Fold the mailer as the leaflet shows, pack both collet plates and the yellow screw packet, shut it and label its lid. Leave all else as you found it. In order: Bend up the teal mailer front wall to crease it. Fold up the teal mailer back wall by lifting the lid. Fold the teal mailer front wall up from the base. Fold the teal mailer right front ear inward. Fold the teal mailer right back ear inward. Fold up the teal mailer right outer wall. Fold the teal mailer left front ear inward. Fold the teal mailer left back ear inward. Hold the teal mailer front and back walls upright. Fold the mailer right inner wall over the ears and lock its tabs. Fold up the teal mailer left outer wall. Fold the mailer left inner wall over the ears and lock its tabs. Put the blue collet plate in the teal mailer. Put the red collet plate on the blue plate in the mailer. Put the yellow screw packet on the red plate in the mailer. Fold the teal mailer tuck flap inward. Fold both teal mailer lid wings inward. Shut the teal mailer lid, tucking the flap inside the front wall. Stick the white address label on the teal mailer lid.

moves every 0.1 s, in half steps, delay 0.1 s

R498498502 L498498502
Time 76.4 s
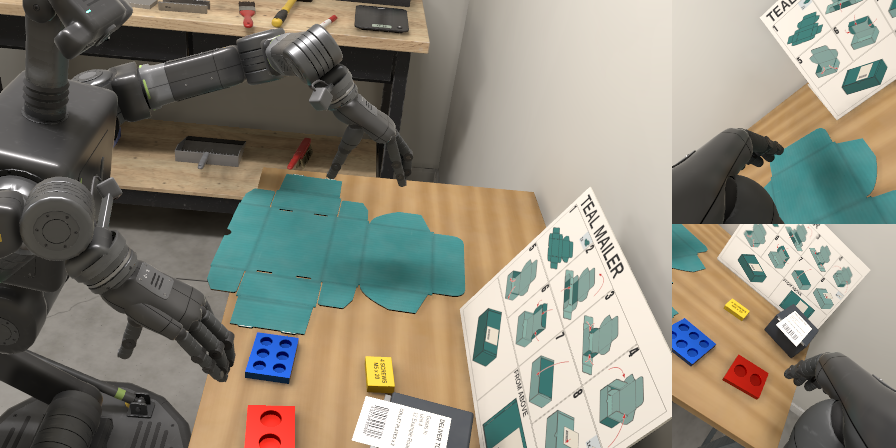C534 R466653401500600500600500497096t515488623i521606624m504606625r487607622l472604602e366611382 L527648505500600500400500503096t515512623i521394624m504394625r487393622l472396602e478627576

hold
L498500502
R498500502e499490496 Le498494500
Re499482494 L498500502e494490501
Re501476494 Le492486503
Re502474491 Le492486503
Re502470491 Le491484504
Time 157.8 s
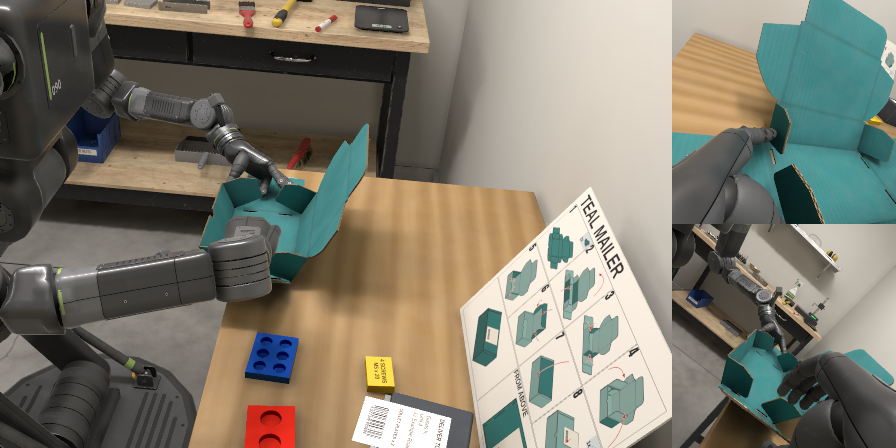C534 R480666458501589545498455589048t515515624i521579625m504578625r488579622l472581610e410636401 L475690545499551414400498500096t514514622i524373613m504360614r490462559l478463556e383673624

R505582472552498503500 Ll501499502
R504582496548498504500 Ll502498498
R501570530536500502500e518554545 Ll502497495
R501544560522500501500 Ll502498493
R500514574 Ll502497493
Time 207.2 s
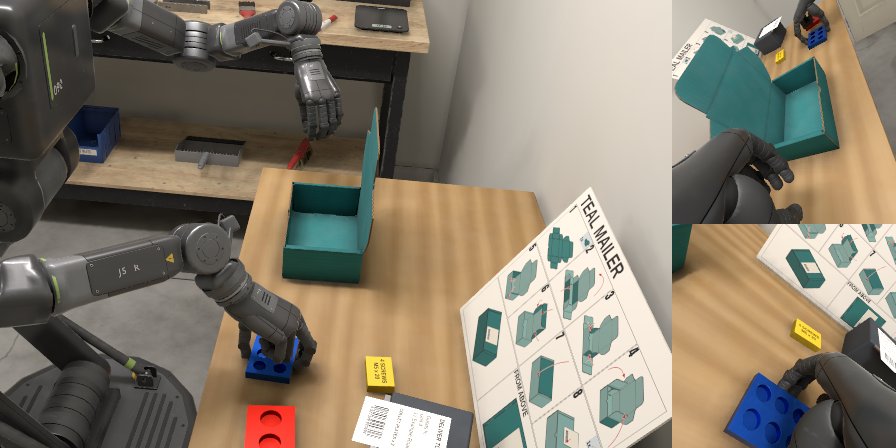C534 R493692442501600501599499488065t515505624i523585625m506584625r490540566l479539559e405633398 L502663571505600500462502592022t515472624i521435625m504434625r487435622l472432609e434647633

Rt501517499i500493500m500491498
R498478500t501518498i500491499m500489498r500500497l501500497
R498442500r500500497
R500400502t500517499l501501498
R502376510500496500500r500500497l500500498
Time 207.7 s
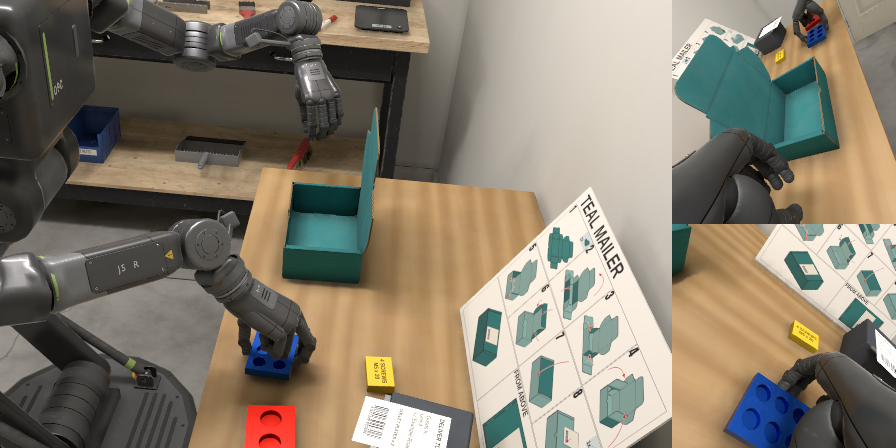C534 R493688442501600501599499488061t515507624i524583625m507583625r490540562l479539556e405631397 L502663571505600500462501592022t515472624i521435625m504434625r487435622l472432609e434647633

R506382534498482500500
R511408568498462498500t501518499i499493500r500501497l500500498 L498498502
R517442599498446498500e555502521
R522468613498436498500e564510531
R524484617496434498500r499501498l500501499
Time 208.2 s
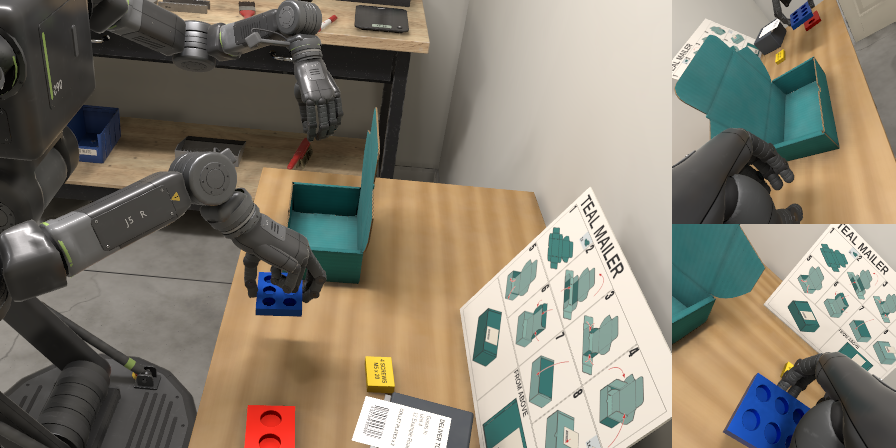C534 R496665455502600500599498513061t515507624i523583625m507583625r490541558l479540553e415627400 L501663571505600500462501592022t515472624i521435625m504434625r487435622l472432609e434647633

R522490617498434498500
R520494615498436496500
R520494615498434496500r500501499l500501499
R518500615498434496500
R518504615498434496500
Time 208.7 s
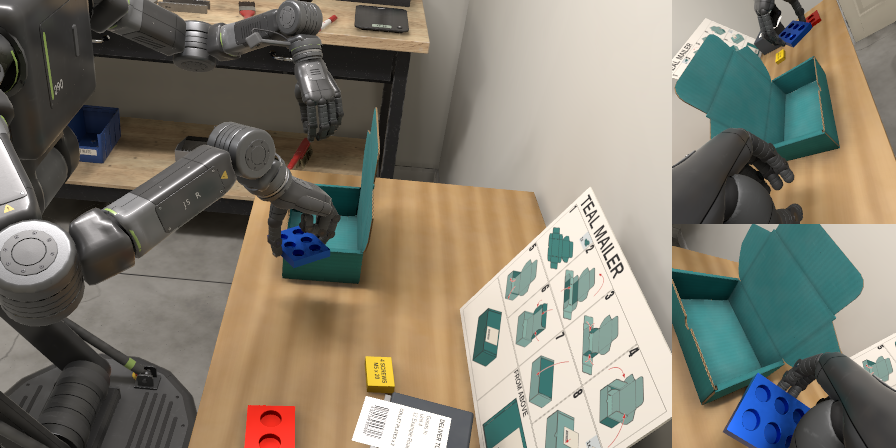C534 R501664480504600499581498558061t515507624i523583625m507583625r490542556l478541552e428631409 L502663571505600500462501592022t515472624i521435625m504434625r487435622l472432609e434647633

R516508615498436496500
R516510613498436496500
R516512615498434496500
R516514613496434496500
R512510589498448498500
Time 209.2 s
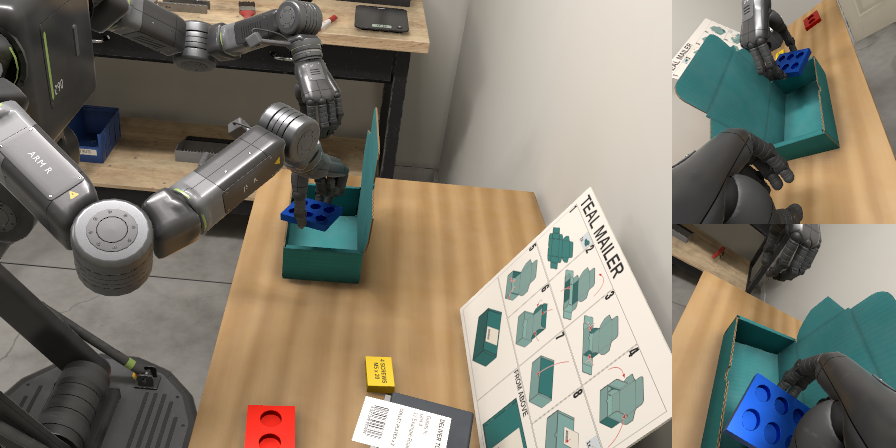C534 R506667510507600500535498594061t515507624i523583625m507583625r490542556l478541551e448634433 L502663572505600500462502592022t515472624i521435625m504434625r487435622l472432609e434647633

R504504550500472498500
hold
hold
R498496494500500500500
hold
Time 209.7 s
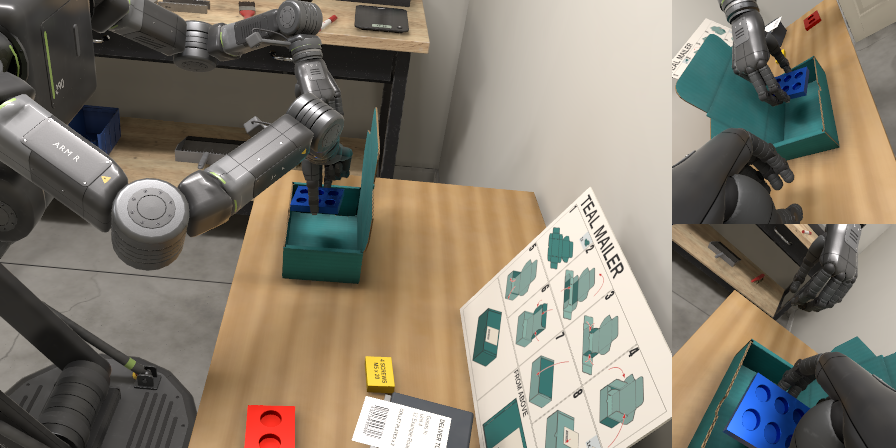C534 R507668519508600500518499598061t515507624i523583625m507583625r490542556l478541551e451634439 L502663572505600500462502592022t515472624i521435625m504434625r487435622l472432609e434647633

hold
hold
hold
hold
R498496496
hold
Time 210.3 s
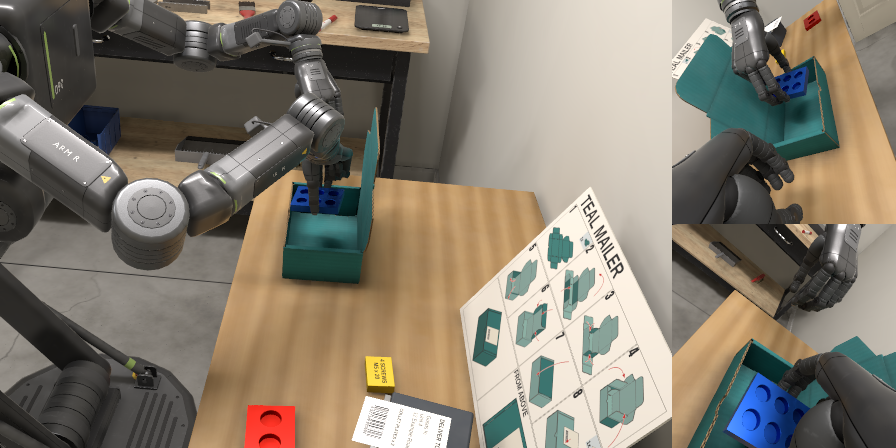C534 R508668519508600500517499598061t515507624i523583625m507583625r490542556l478541551e451634439 L502663572505600500462502592022t515472624i521435625m504434625r487435622l472432609e434647633

hold
hold
R504524500500502500500
R510552502500504502500e496516510
R510574502500504504500e495526514
R510570500502502506500e495526516
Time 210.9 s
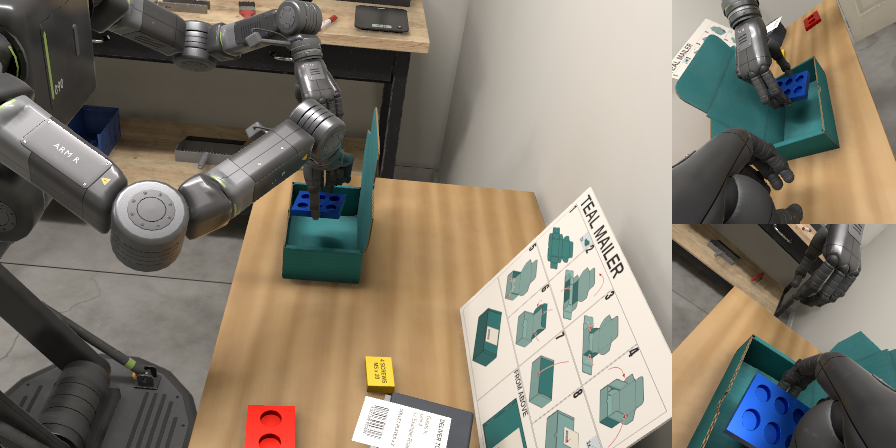C534 R508673519507600500519499598061t515507624i523583625m507583625r490542556l478541551e451635440 L502663572505600500462502592022t515472624i521435625m504434625r487435622l472432609e434647633

R506570498502500506500e495528518
R504566498502500506500
R502552498500500504500
R500534498
R500514498
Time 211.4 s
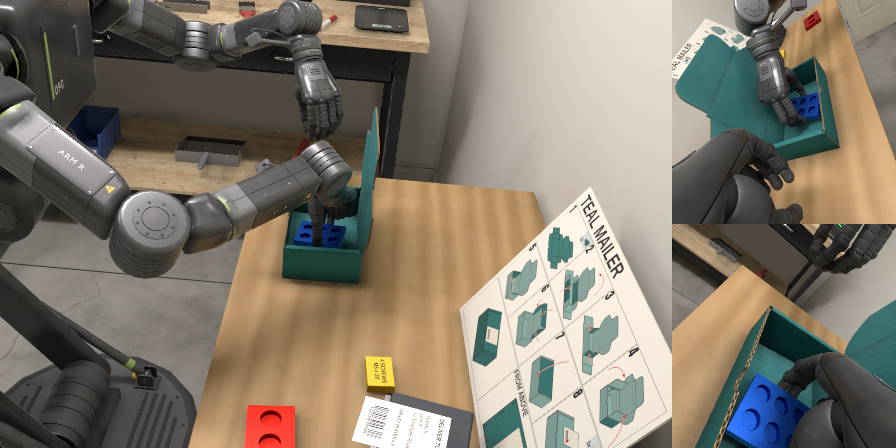C534 R510690519502600501519499598061t515507624i523583625m507583625r490542556l478541551e449642444 L502663572505600500462502592022t515472624i521435625m504434625r487435622l472432609e434647633

R498504500
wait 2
Rt500509500i500496500m500495500
R498496498t501500500i500500501m500499500
R498494498t500499500i500501500m500501500
R498488498t500499500i500502500m500502500
R494464498500500498500t500498500i500502500m500502500
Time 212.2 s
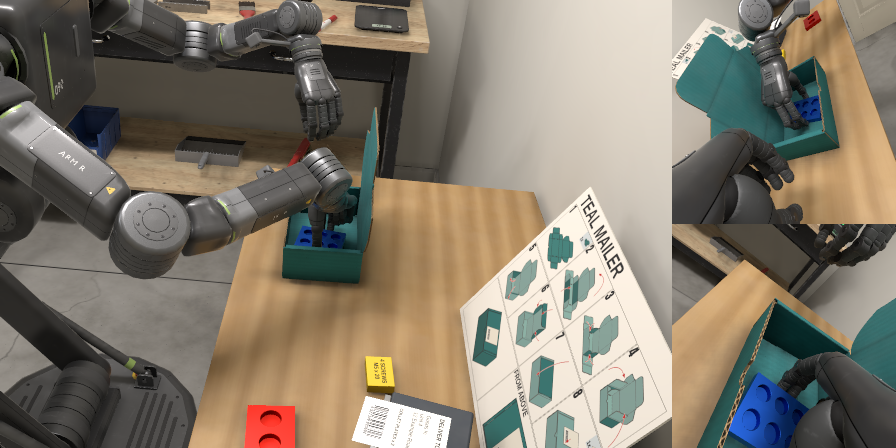C534 R510691519502600500519499598064t516505624i524584626m507584625r490542556l478541551e449642444 L502663572505600500462502592022t515472624i521435625m504434625r487435622l472432609e434647633

R492436498500498496500t500498500i500503500m500503500
R486410497500498494500t500493500i500509500m500510500r500500503l500499501
R481398489500500492500t500488500i500514500m500514500r500499504l501498505
R470398463500508492500t500485499i500517499m500517500r500498508l500499504
R464408430500518492500t500491499l500499503
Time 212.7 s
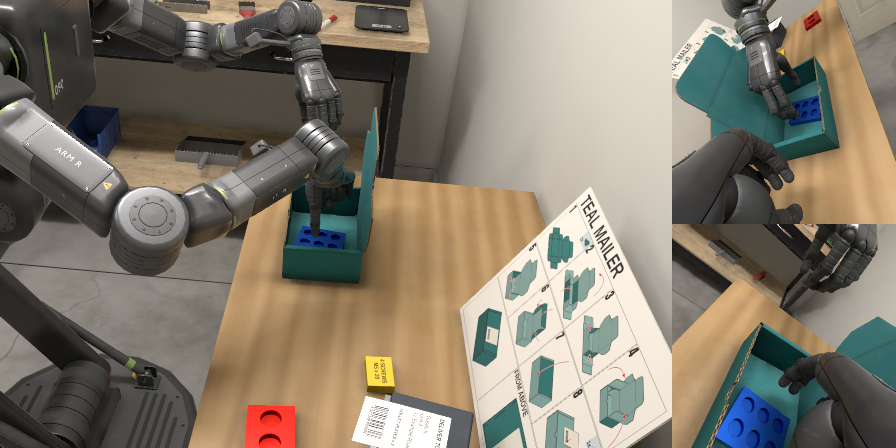C534 R508674518506600500519499598087t515495625i524597626m507596626r490541559l478540554e450635437 L502663572505600500462502592022t515472624i521435625m504434625r487435622l472432609e434647633

R467438390500534496500m499507500l500500502e449470396
R477466361502546500500r500500502
R484492347502552504500r500500502l501500502
R486502342504554506500
R486506346504554504500l500500502
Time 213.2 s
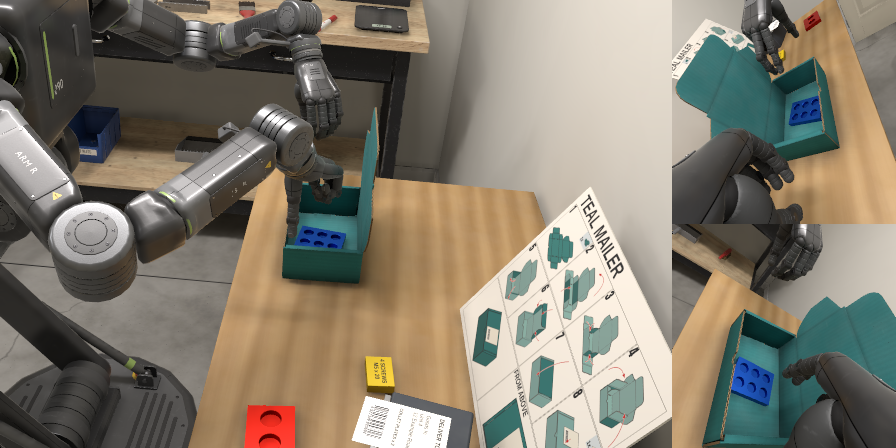C534 R502663490508600499549497587096t516489623i524605625m506606626r490540565l478540557e433631413 L501663571505600500462502592022t515472624i521435625m504434625r487435622l472432609e434647633

R486510344502556504500l500500502
R484512347502556504500
R484514347502554504500
R486516344502554504500
R486518346502554504500e420458458
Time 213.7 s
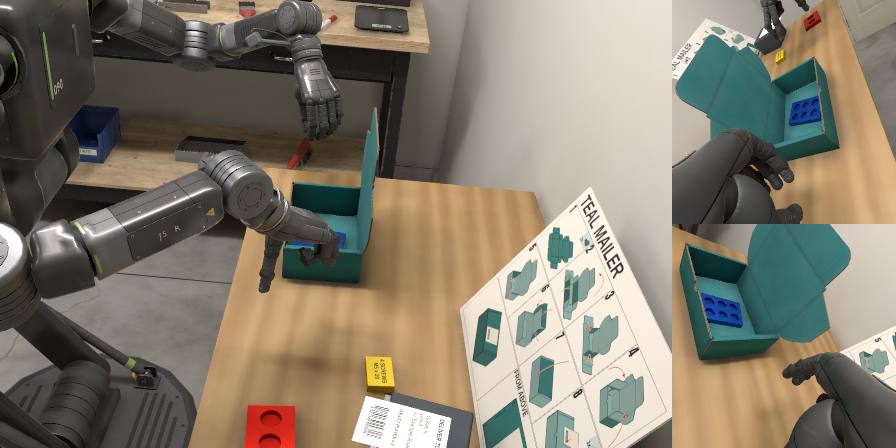C534 R499666453504600499582497557096t516489623i524605625m506606626r490540566l478539559e410625397 L502663571505600500462502592022t515472624i521435625m504434625r487435622l472432609e434647633

R484518347502556502500
R484516347502556502500
R484514347502556502500
R487514354502552504500
R489510404502534502500
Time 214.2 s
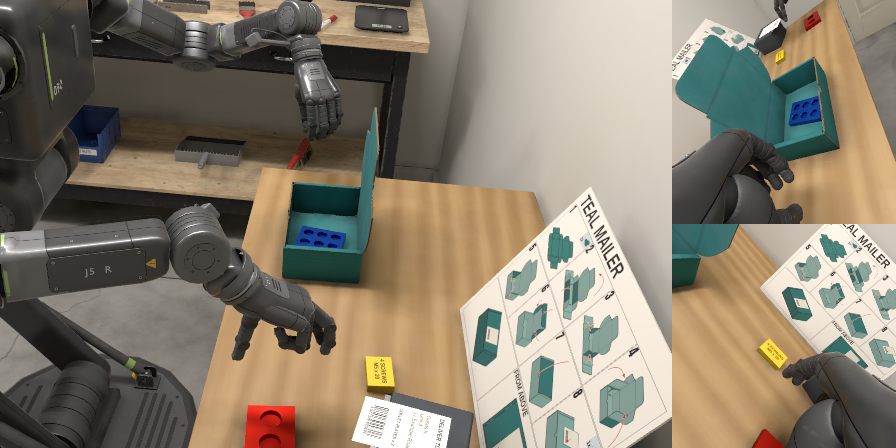C534 R496671417502600500599498514096t516489623i524605625m506606626r490540566l478539559e395616391 L501663571505600500462502592022t515472624i521435625m504434625r487435622l472432609e434647633

R496502460
R500498496
hold
hold
hold
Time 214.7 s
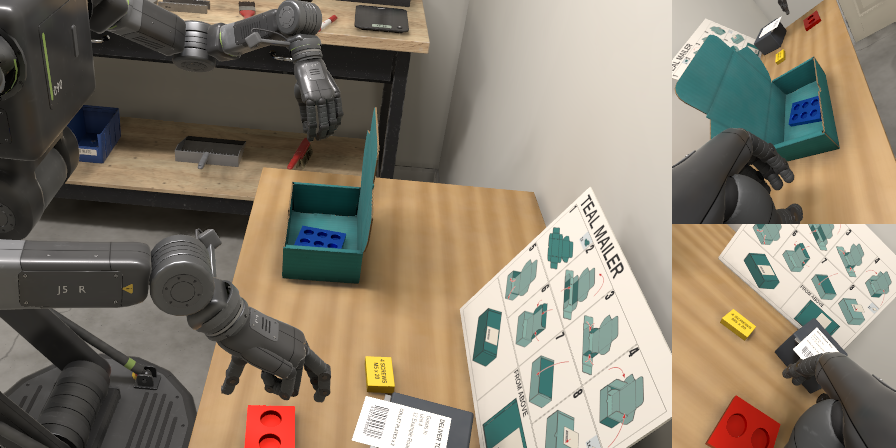C534 R495672408501600501600499504096t516489623i524605625m506606626r490540566l478539559e394615391 L501663571505600500462502592022t515472624i521435625m504434625r487435622l472432609e434647633

hold
R498498506
hold
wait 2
R500532502t499506501i500495501m500498500
R500564502500502500500i500494501m500496500
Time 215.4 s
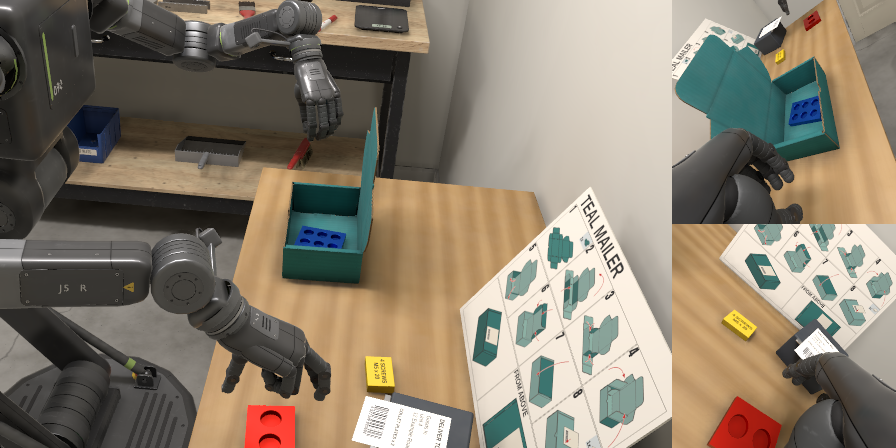C534 R495672408501600501600499504096t516489623i524605625m506606626r490540566l478539559e394615391 L501663571505600500462501592022t515472624i521435625m504434625r487435622l472432609e434647633

R498586500
R500578500m500496500
R500562500t500502501m501500500
R498546502t501508501i500497500m500498500r500500499l501500499
R498524502t500501500i500501500m500500499r500501500l501500500
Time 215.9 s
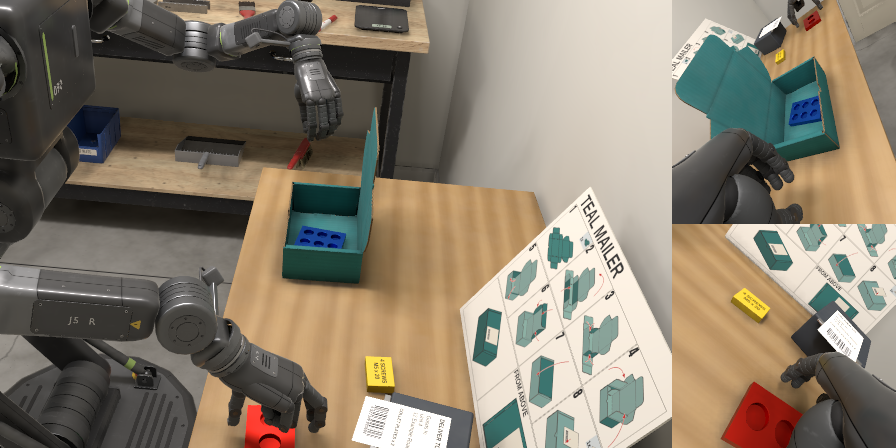C534 R496690408501600501600499503090t515495625i524599626m506601626r490540566l478539559e397622392 L502663571505600500462501592022t515472624i521435625m504434625r487435622l472432609e434647633

R498508502t500505501i500498501m500497500r500500499
Rt500495499i500502500r500500501
Rm500499500
hold
Rt500503500i500497500m500495500
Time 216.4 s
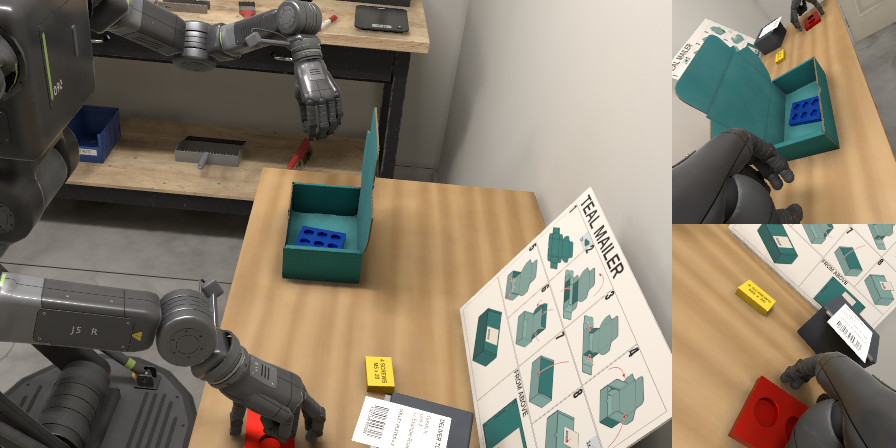C534 R495692408501600501600499503088t515496625i524599626m506599625r490540566l479539559e397622392 L501663571505600500462501592022t515472624i521435625m504434625r487435622l472432609e434647633

Rt500510500i500491500m500489500
Rt500511500i500490500m500488500
Rt500510500i500491500m500488500
Rt500503500i500491500m500495500
Rt500497500i500497500m500496500
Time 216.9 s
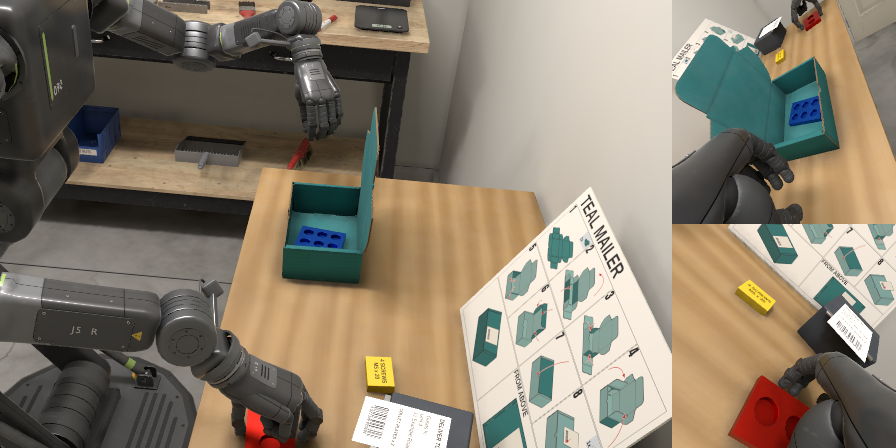C534 R495692408501600501600499503067t515506625i524589626m506587625r490540566l479539559e397622392 L501663571505600500462501592022t515472624i521435625m504434625r487435622l472432609e434647633

Ri500498500m500501500
Rt500504500i500501500m500498500r500500499
Rt500512500i500497500m500495499r500500497l500500498
Rt501519499i500494499m500492498
Rm500491498r500500497l500500497
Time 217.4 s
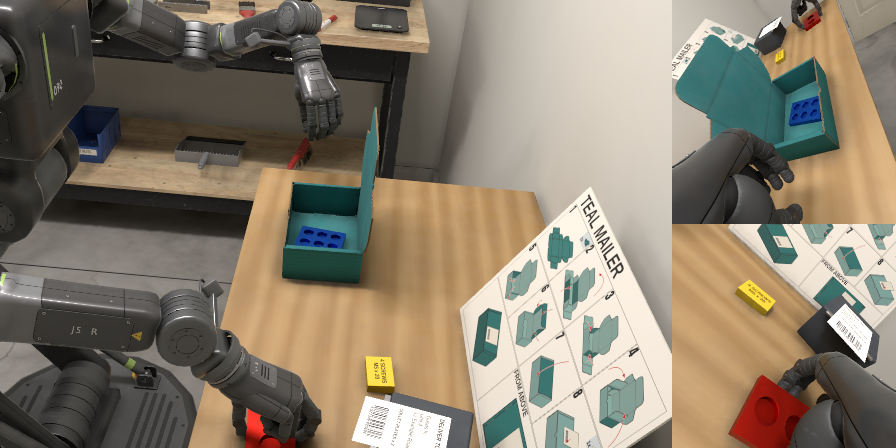C534 R495692408501600501600499503062t515507625i524584626m506584625r490540564l479540558e397622392 L501663571505600500462501592022t515472624i521435625m504434625r487435622l472432609e434647633

Rt501517498i499492499m500490498r500500497
R500478502t500517499m500489499r500500497l501500498
R500446502i499492500r500500497l501501498
R500408502r500500497l501501498
R498384504
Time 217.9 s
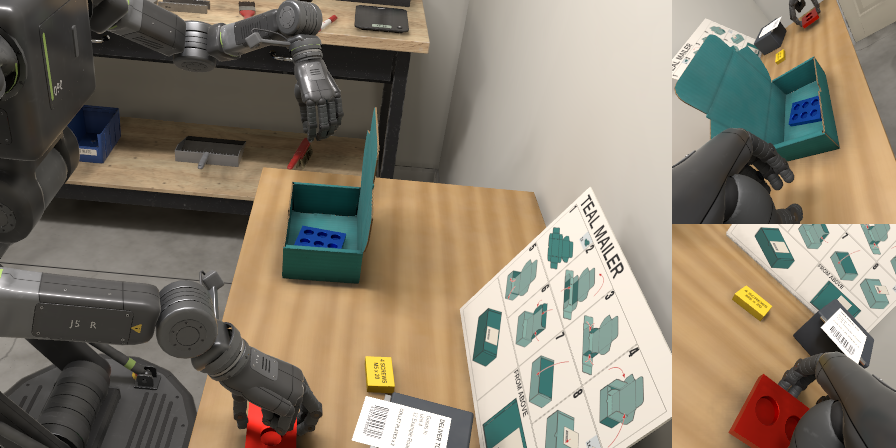C534 R496684408501600501600499503061t515507625i523584625m506583625r490540560l479540554e396619392 L502663571505600501462501592022t515472624i521435625m504434625r487435622l472432609e434647633

R499386528500492500500t500518498m500490498r500501497l500500498
R503404564498478500500
R507436600498466500500e526500505
R510464624498458498500t501518499r499501498l500501498
R511484634498456498500
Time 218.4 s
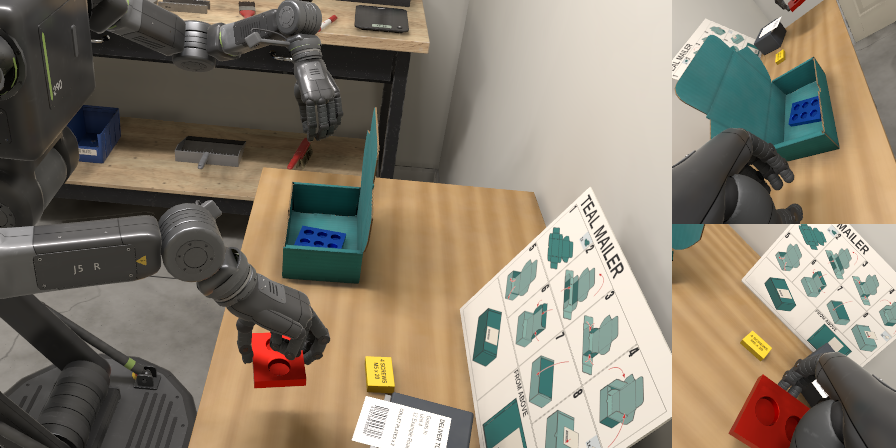C534 R497665423502600500598498521061t515507624i523583626m507583625r490541557l479541552e399616392 L501663571505600501462501592022t515472624i521435625m504434625r487435622l472432609e434647633

R511492638498454498500
R511492636498454498500r500502499l500501500
R511492636498452498500
R509492636498454498500
R509492636498454496500
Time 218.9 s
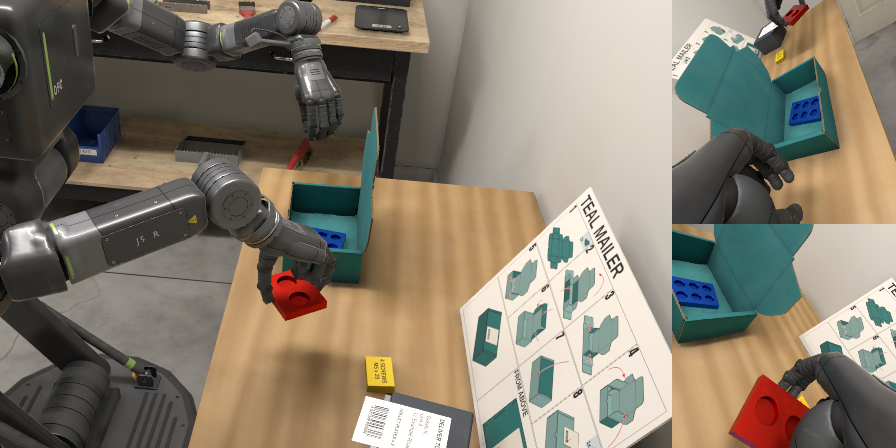C534 R500664455503600499583498556061t515507624i523583626m507583625r490543556l478542551e414625399 L502663571505600501462501592022t515472624i521435625m504434625r487435622l472432609e434647633

R509492638500454496500e581524552
R511494634500454498500
R513498634498454498500
R515502633498454498500
R517508633498454496500
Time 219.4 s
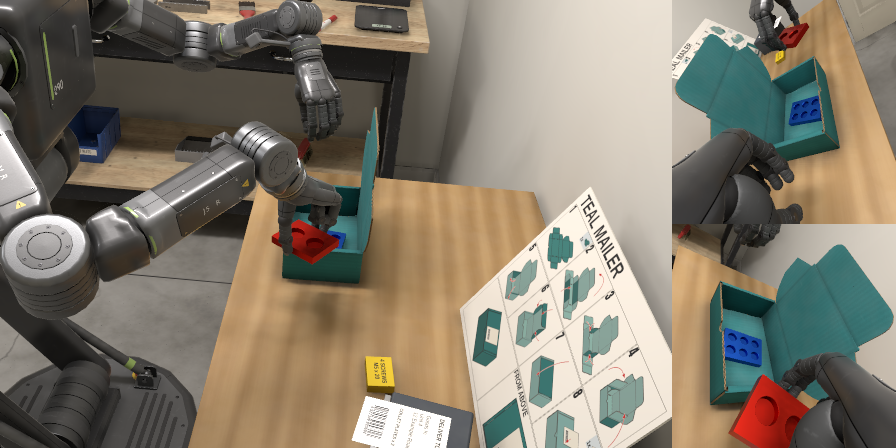C534 R503664484505600499559498581061t515507624i523583626m507583625r490543556l478542551e430630410 L502663571505600500462501592022t515472624i521435625m504434625r487435622l472432609e434647633

R519512631498454496500
R521514631498454496500
R523514631498454498500
R515512605500464498500
R507504560500480498500
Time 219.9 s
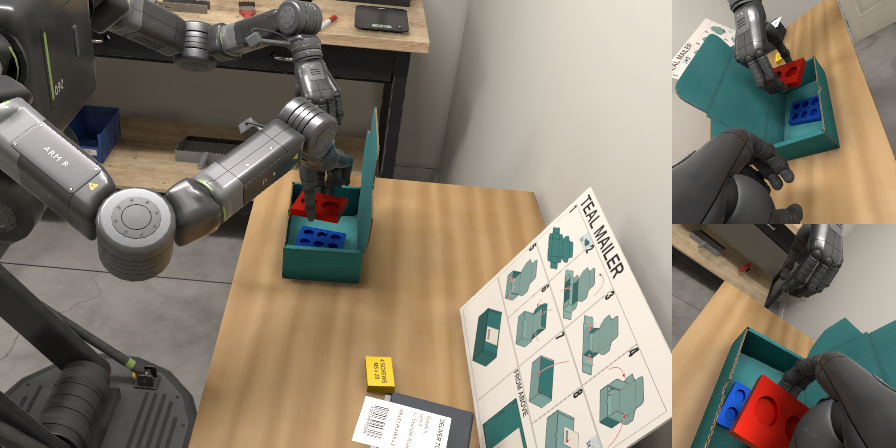C534 R508668518507600499522499598061t515507624i523584626m507583625r490543556l478542551e451634438 L502663572505600500462502592022t515472624i521435625m504434625r487435622l472432609e434647633

hold
hold
hold
hold
hold
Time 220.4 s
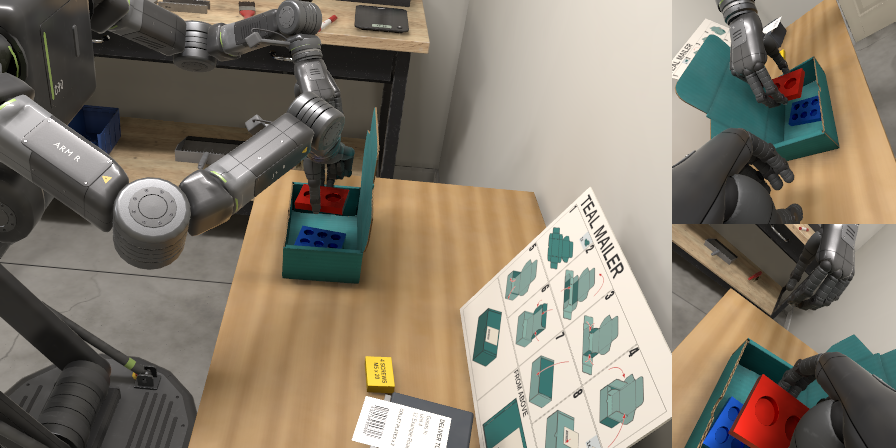C534 R508668520508600500519499598061t515507624i523583626m507583625r490543556l478542551e451634440 L502663572505600500462502592022t515472624i521435625m504434625r487435622l472432609e434647633

R500498498
R500498496
R498498494
hold
hold
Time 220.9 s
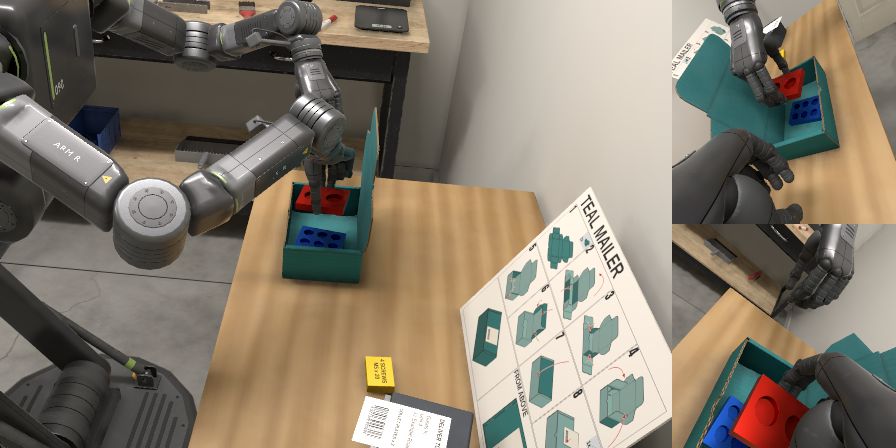C534 R509668519508600500520499598061t515507624i523583626m507583625r490543556l478542551e451634439 L502663572505600500462502592022t515472624i521435625m504434625r487435622l472432609e434647633

hold
R502530500498498500500
R506562500498496500500e497518512
R508586500498496504500
R508578498502498506500
R504564498502500506500
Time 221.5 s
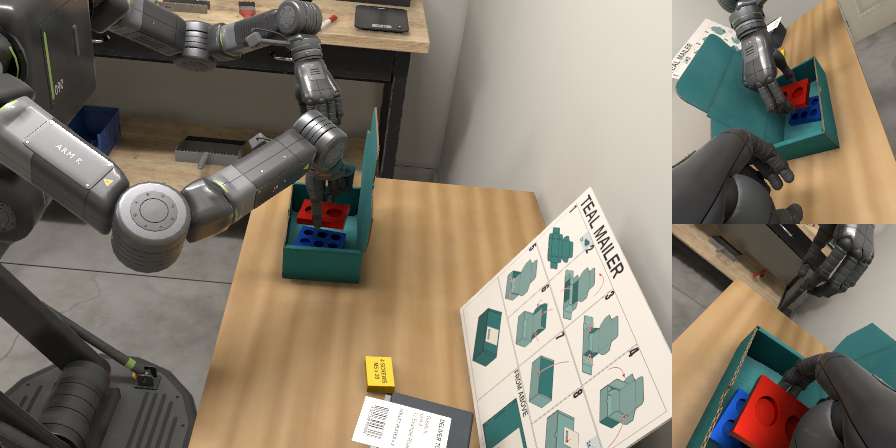C534 R510680519506600499518500598061t515507624i523583626m507583625r490543556l478542551e450638442 L502663572505600500462502592022t515472624i521435625m504434625r487435622l472432609e434647633

R502546498502500504500
R500522500
R498506500
hold
R498498498
